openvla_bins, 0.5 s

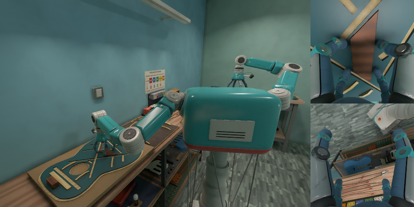R 613 -103 1077, 1 96 28, -99 -3 14, 126, tips 0 -73 123, 72 0 123, 0 72 123, -72 0 123. L -299 280 858, 6 96 29, -20 -27 94, 72, tips 0 43 123, 44 0 123, 0 -42 123, -43 0 123. Base. Camera 556, -2 -96 -28

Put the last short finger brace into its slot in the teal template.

128 128 128 128 128 128 255 128 128 128 128 128 128 128 128 128 128 128 128 128 121 126 128 128 128 146 128 128 128 126 128 128 128 128 128 128 128 128 128 128 128
